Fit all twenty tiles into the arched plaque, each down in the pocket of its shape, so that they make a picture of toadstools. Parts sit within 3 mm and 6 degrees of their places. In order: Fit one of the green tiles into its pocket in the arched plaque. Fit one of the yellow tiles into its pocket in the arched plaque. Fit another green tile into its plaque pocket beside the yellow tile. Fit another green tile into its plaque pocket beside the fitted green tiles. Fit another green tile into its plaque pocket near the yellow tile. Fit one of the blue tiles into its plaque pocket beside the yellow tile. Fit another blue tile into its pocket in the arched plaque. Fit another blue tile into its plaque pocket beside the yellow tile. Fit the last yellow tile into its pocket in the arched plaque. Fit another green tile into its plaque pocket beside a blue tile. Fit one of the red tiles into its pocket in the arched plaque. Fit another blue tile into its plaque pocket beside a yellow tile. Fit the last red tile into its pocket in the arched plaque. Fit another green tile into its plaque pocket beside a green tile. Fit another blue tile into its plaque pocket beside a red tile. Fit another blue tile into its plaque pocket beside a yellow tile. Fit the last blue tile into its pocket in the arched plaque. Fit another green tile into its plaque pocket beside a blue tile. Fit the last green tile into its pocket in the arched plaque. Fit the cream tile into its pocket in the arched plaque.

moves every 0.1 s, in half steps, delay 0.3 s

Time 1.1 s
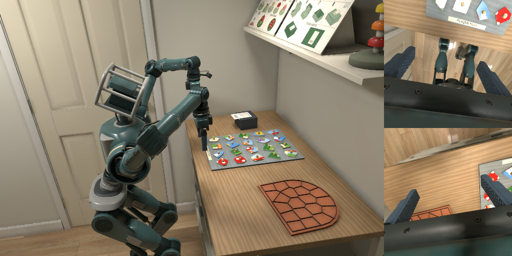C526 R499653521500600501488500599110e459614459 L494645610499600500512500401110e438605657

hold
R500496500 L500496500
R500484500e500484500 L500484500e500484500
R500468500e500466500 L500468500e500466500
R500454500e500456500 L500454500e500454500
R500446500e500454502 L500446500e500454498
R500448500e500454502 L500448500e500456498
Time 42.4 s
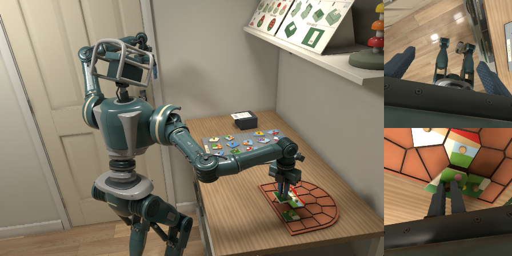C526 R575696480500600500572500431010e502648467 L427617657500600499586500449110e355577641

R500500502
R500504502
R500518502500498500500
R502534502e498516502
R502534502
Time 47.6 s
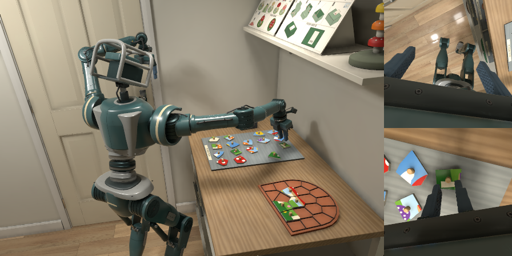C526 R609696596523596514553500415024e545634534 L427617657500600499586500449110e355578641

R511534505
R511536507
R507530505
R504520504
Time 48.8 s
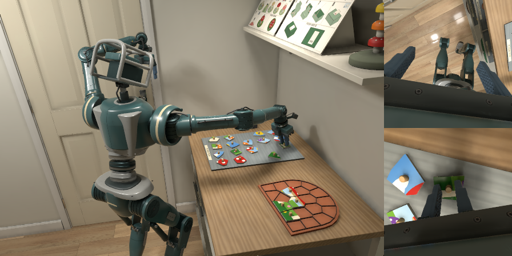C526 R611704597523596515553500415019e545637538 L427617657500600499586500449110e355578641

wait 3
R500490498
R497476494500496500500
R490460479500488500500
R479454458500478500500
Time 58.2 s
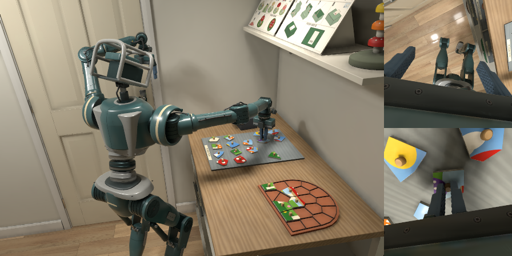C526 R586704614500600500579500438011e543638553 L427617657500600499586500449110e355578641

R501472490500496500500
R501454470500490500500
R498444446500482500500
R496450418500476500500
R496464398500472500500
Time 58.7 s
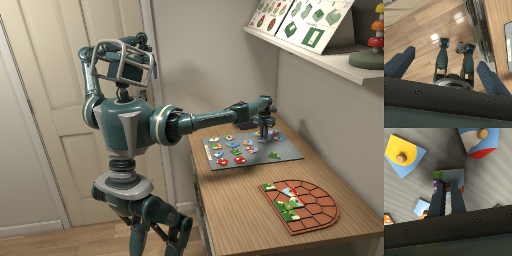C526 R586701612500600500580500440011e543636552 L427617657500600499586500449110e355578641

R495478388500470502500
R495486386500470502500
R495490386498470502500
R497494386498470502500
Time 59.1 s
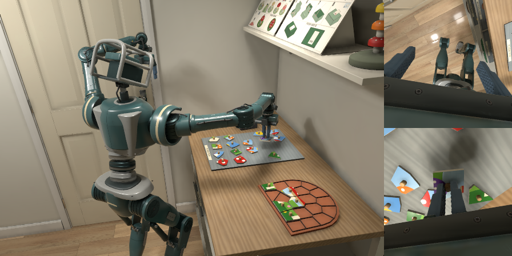C526 R585692594501600500589499455011e545633534 L427617657500600499586500449110e355578641

R497498386498470502500
R497500386500470500500
R497502386500470500500
R495506384498470500500
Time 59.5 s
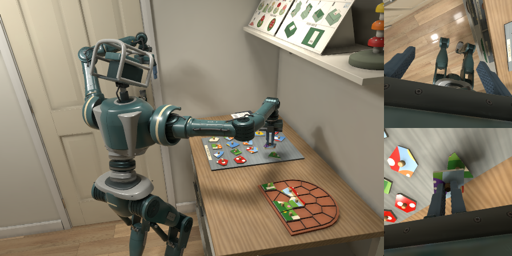C526 R585690570500600500597500476011e541635512 L427617657500600499586500449110e355578641

R497506386498470500500e452526431
R497508386500470502500e453532439
R495510386500468502500
R495514388498468500500
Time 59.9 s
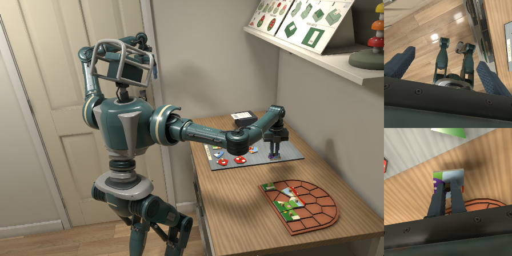C526 R584691546501600500600499498011e533640494 L427617657500600499586500449110e355578641

R496518400498470500500
R498522416498474500500
R499520440500480500500
R498514464500488500500
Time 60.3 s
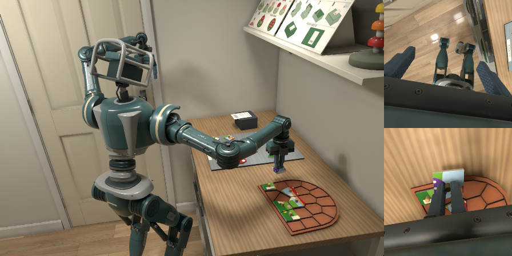C526 R583693522500600500598500520011e522645481 L427617657500600499586500449110e355577641

R500506484500494500500
hold
hold
hold
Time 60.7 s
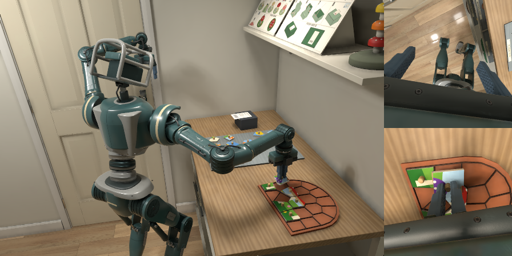C526 R583697511500600500595500532011e516646476 L427617657500600499586500449110e355577641

R498518504e502506502
R498536504e502508502
R500536502e498510500
R500526502e500502500
R500520500
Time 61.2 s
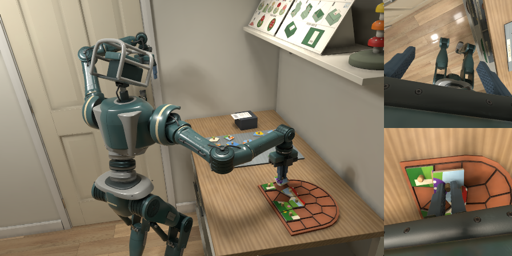C526 R583698511500600500594500533011e516647476 L427617657500600499586500449110e355577641

R500516500
R500508500
hold
hold
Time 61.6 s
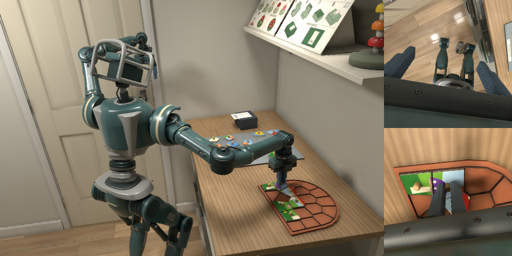C526 R583704511500600500595500533011e516648476 L427617657500600499586500449110e355578641

R500506500500500500514
R500504500
hold
hold
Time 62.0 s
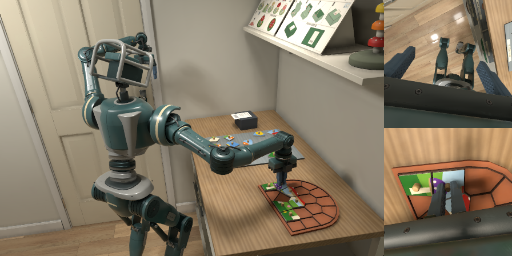C526 R583705511500600500595500533012e516647476 L427617657500600499586500449110e355578641

hold
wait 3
R500486502
R501470510502502502500
R506454532504510502500
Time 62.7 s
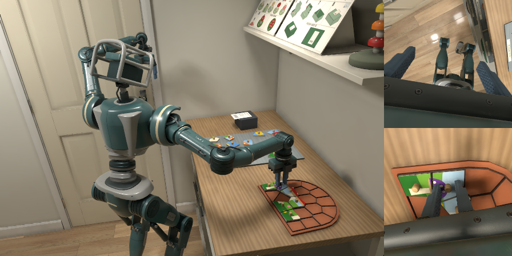C526 R583705511500600500595500533025e516648476 L427617657500600499586500449110e355578641

R510448555506518503500
R518452583508524503500e538494536
R524464602512528503500
R527476614512528501500
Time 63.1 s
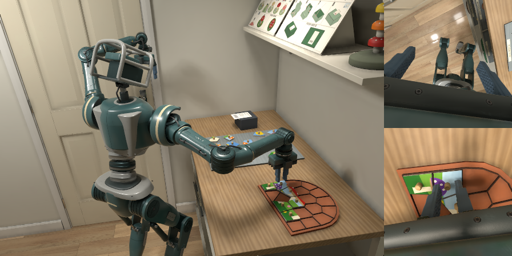C526 R583700514500600502595500530025e518647477 L427617657500600499586500449110e355578641

R526486616512528501500
R526492616514530500500
R525496614514530498500
R525498614514528498500
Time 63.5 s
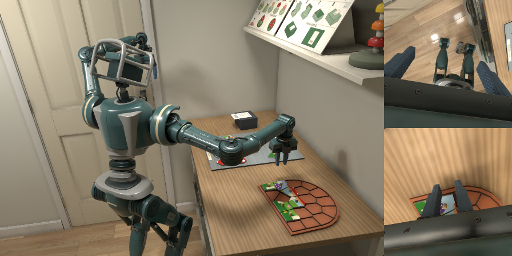C526 R588692534499600509599500512025e527644486 L427617657500600499586500449110e355578641

R526500616514528498500
R528502616514530496500
R529504613513530494500
R529504613513530494500e525480578
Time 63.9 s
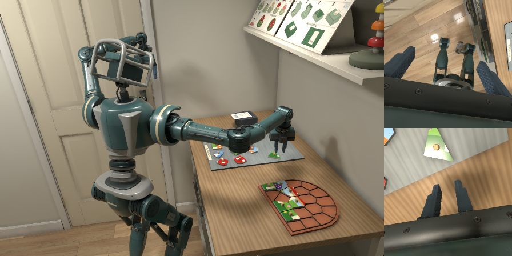C526 R593690558502598518600500491025e536638498 L427617657500600499586500449110e355578641

R529506613511528495500
R529506613511528495500
R527512610511528495500
R526514600513528492500
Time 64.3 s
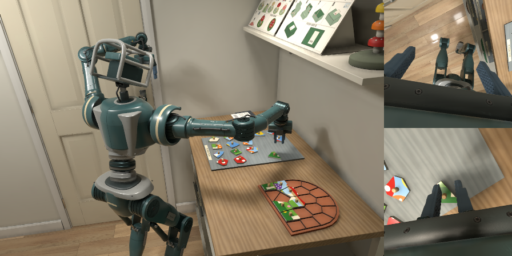C526 R598691582508596526595500469025e542635514 L427617657500600499586500449110e355578641

R524516584511526493500
R517516558507520493500
R510512535505512495500
R506506515
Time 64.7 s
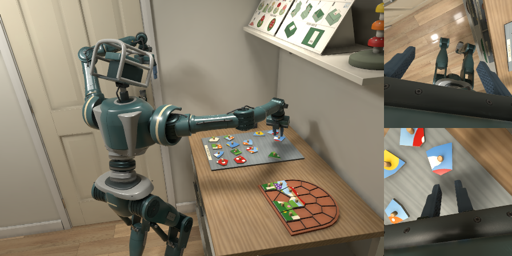C526 R604693605517593532587501451025e545633532 L427617657500600499586500449110e355578641

hold
hold
hold
R505518505
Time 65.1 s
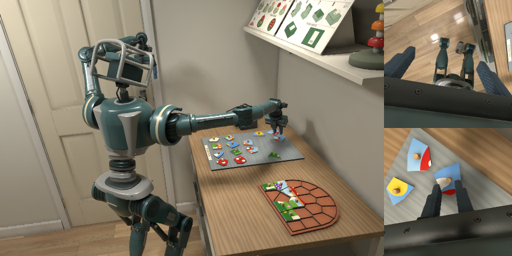C526 R606696614523591533581500442025e545635540 L427617657500600499586500449110e355578641

R509534511
R510538513
R509528509
R505518505
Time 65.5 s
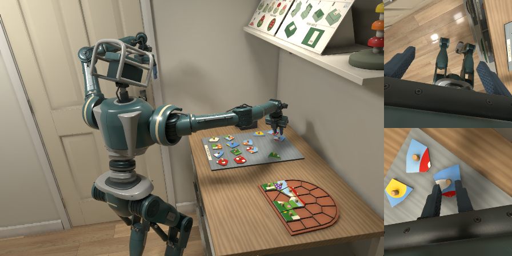C526 R607698615523591534582500442025e545635541 L427617657500600499586500449110e355578641

R502510504
hold
hold
hold
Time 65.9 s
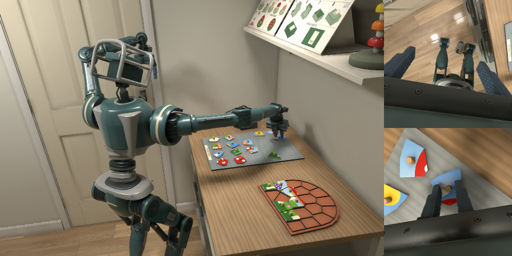C526 R609704617523591533582500442025e544638545 L427617657500600499586500449110e355578641

R500500500500502500475
R500502500
hold
hold
hold
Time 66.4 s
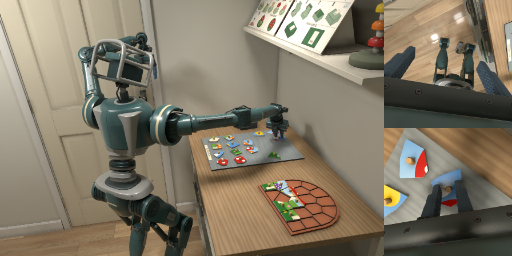C526 R609704617524591533581500442021e544639546 L427617657500600499586500449110e355578641

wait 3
R500488498
R501474492500502500500
R505456471500506500500
R506450447500512500500e504468447
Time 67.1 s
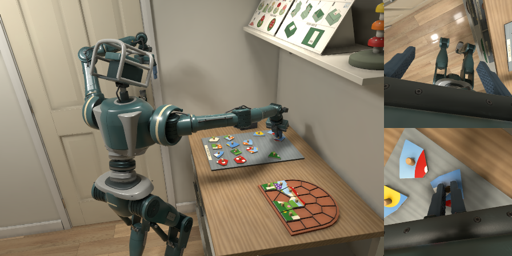C526 R609704617524591533581500441010e544639546 L427617657500600499586500449110e355578641

R507452421500516500500
R507464403500518500500
R508476392500518500500
R510484392500518500500
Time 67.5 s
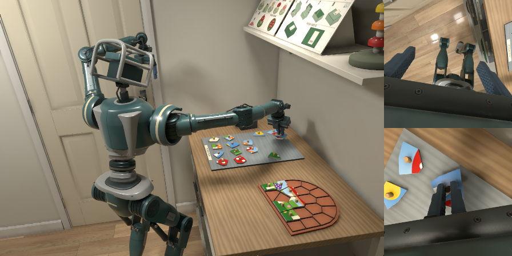C526 R610695609526591532577500437010e545634539 L427617657500600499586500449110e355578641

R510490392500520500500
R510492392498520500500
R509496390498520500500
R509496390500520500500
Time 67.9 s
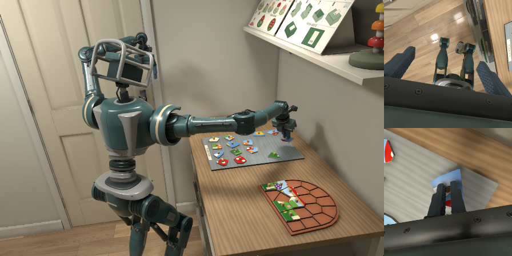C526 R612690587530591528568500427010e543633520 L427617657500600499586500449110e355578641

R507500390500520500500
R507500390500518500500
R509502390500518500500
R509504390500520502500
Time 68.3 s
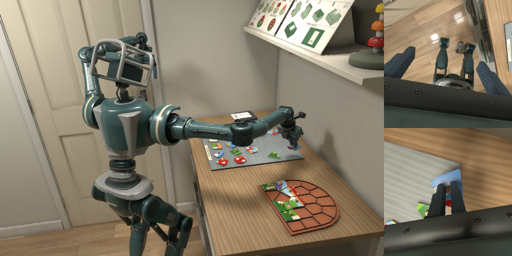C526 R613689564534591523557500418010e538637504 L427617657500600499586500449110e355578641

R509506390500520500500e471524459
R510506392500518500500e472524463
R508506392498518500500e474522469
R507506390498520500500
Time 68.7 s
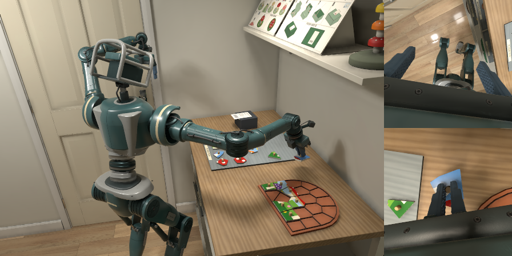C526 R615690541536591519545500411010e532641492 L427617657500600499586500449110e355578641

R507510390500520500500
R508514392500520500500
R509518402500518500500
R507520419498518500500e487512491
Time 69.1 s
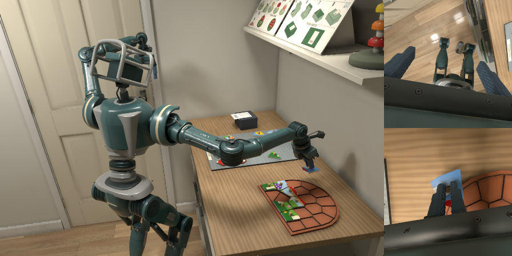C526 R617691518538591513532500405010e526645485 L427617657500600499586500449110e355578641

R503518443498514498500
R502512468500508498500
R502506484
hold
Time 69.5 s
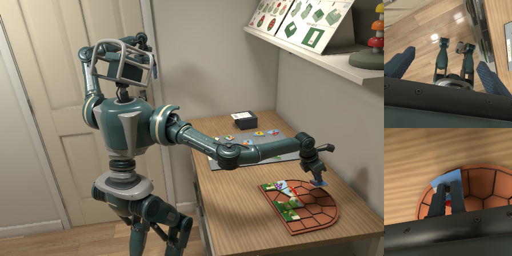C526 R619695499540591508519500402010e523647482 L427617657500600499586500449110e355578641

hold
hold
R498516502
R498532504
R500534502
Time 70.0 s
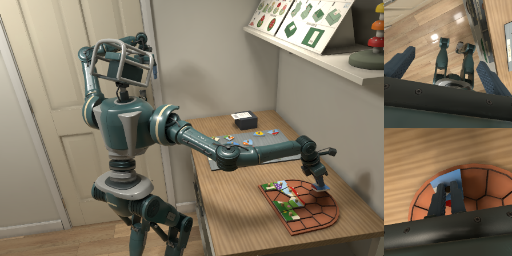C526 R619696496540591507517500402010e522648481 L427617657500600499586500449110e355578641

R500526502
R500520500
R500516500
hold
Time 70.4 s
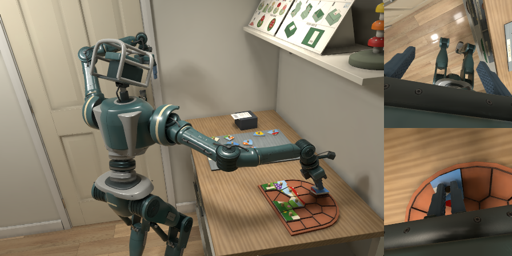C526 R619701496540591507517500402010e522648481 L427617657500600499586500449110e355578641

hold
hold
R500502500500500502514
hold
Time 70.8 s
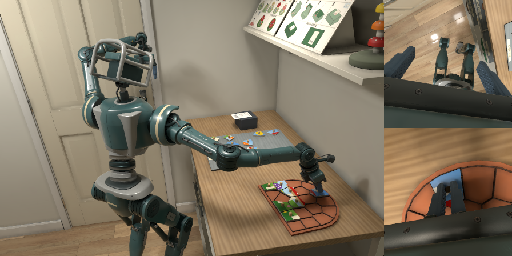C526 R619704496541591507517500402010e522648482 L427617657500600499586500449110e355578641

R500500500
hold
hold
hold
hold
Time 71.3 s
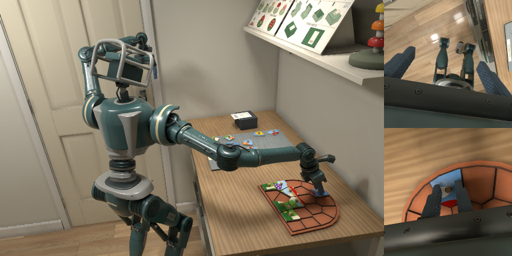C526 R619704496540591507517500402024e523648482 L427617657500600499586500449110e355578641

hold
R498488504
R499472510
R496458533500496498500
R495452559500494498500e502498502
R492456586500492498500e511496509
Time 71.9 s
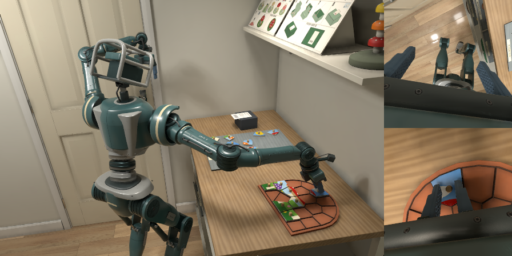C526 R619703497540591507517500402024e523648482 L427617657500600499586500449110e355578641

R492464604500490500500e516492516
R489476610500490500500
R487484612500490498500
R487490612502490498500
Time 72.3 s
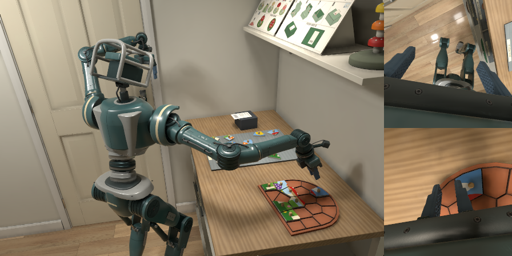C526 R617693510541591509522500402024e523647482 L427617657500600499586500449110e355578641

R487492614502490500500
R489496614502490500500
R489498614502490498500
R487498612500490498500
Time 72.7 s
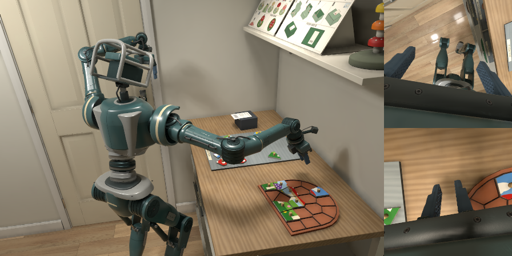C526 R615690534541590512529500404024e528644487 L427617657500600499586500449110e355578641

R487498614500490498500
R489500614502490498500
R489502612502490500500
R487504612502490500500e527476573
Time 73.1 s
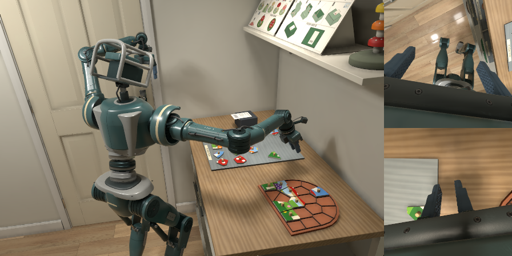C526 R612689558541590515536500407024e534640496 L427617657500600499586500449110e355578641

R487504614502490498500e525474578
R489502614502490498500
R487504614500488498500
R487506612500490498500
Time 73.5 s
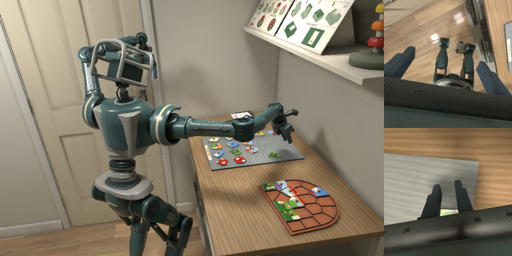C526 R609690582540590519542500409024e541635510 L427617657500600499586500449110e355578641

R487506612502490498500
R489508612502490498500
R489512610502490498500
R490516602502490498500
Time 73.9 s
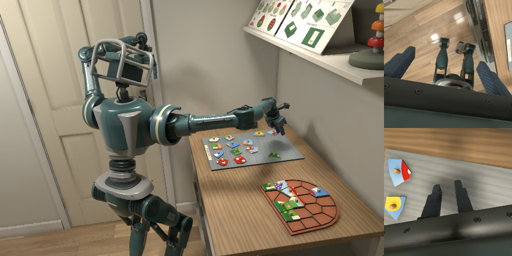C526 R607691606540589522549500413024e545632528 L427617657500600499586500449110e355578641

R490516586502490500500
R493514559
R496510535500496498500
R500506516
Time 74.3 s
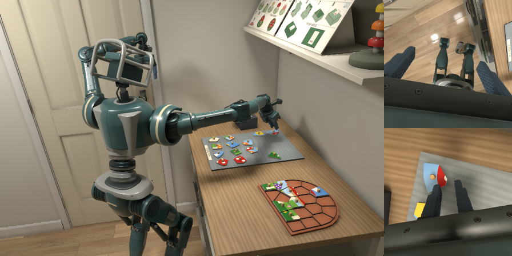C526 R604694628539589526555500416024e544633549 L427617657500600499586500449110e355578641

hold
hold
hold
hold
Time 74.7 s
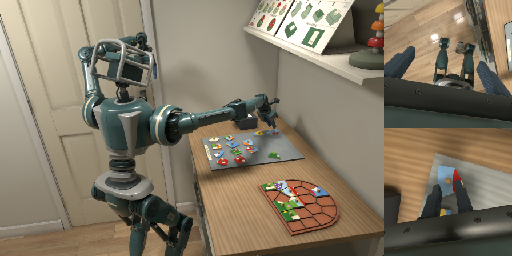C526 R603696635539588526557500418024e542635558 L427617657500600499586500449110e355578641

hold
R500498498
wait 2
R502500500
hold
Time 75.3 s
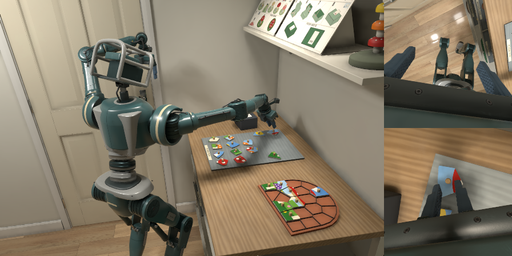C526 R603695634539588527557500418024e542635558 L427617657500600499586500449110e355578641

R500504502
R507518505
R513532511
R516536512
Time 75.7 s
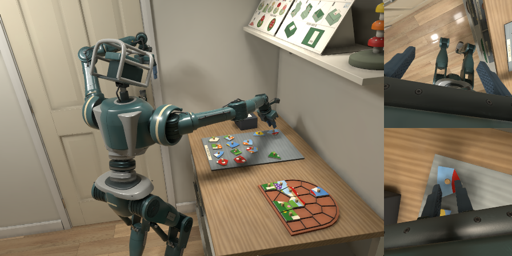C526 R604695634539588527557500418024e542635558 L427617657500600499586500449110e355578641

R511528511
R507516505
R504510502
R502504502
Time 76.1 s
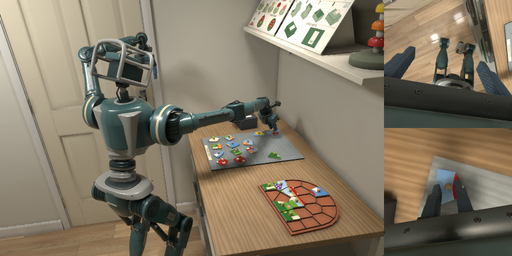C526 R606701636539588527557500418024e540639562 L427617657500600499586500449110e355578641

hold
hold
R500500500500500500476
hold
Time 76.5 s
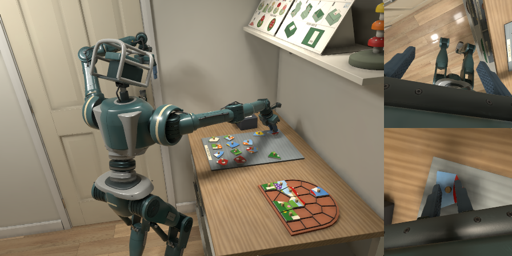C526 R607703637539588527557500418024e539641565 L427617657500600499586500449110e355578641

R500502500
hold
hold
hold
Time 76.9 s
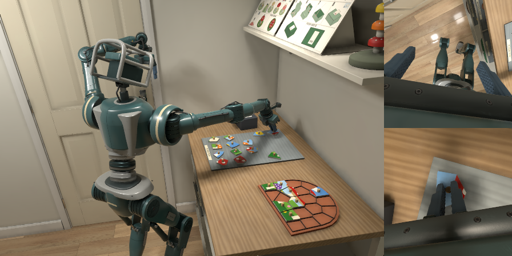C526 R607703637539588527557500418011e539641565 L427617657500600499586500449110e355578641

R500490498
R501474490
R501456470500504500500e515462458 Le500500500
R498448446500510500500
R495452418500512502500
R492464400500514502500
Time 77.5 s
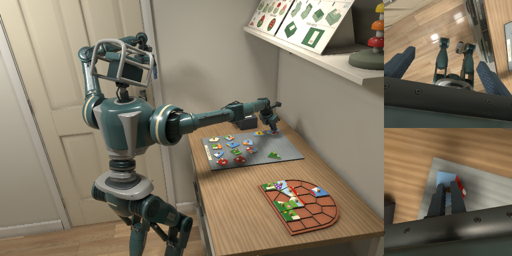C526 R607701636539588527557500418011e540640563 L427617657500600499586500449110e355578641

R493476392500514500500
R491484390500514500500
R493490388500514500500
R493494388500514502500
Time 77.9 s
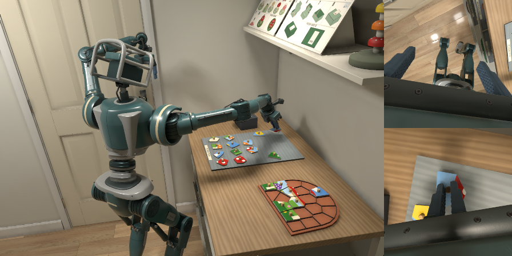C526 R606692621541588524550500414011e544631545 L427617657500600499586500449110e355578641

R493496388500514502500
R491496388500514500500
R491498388500516500500
R493500390500516500500
